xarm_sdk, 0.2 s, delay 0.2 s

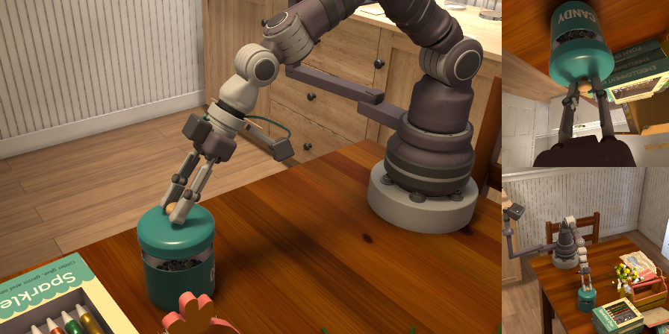R 421 -56 136, 56 -7 -82, 13 99 0, 19. Camera 642 393 481, -51 -69 -51, -81 59 1
arm.set_servo_cartesian([421.1, -55.9, 136.1, -179.9, 34.6, 172.6])
arm.set_gripper_position(175)

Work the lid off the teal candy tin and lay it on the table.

arm.set_servo_cartesian([387.0, -52.4, 137.9, -179.9, 34.6, 172.6])
arm.set_gripper_position(0)
